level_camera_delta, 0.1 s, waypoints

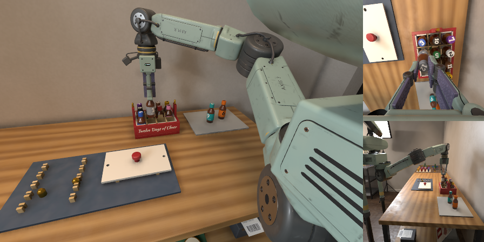R -117 236 616, 0 100 0, -17 0 99, 20. Base. Camera 418, 2 50 87, 100 -3 0

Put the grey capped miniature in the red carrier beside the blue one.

R500520499499500500490 B500500500
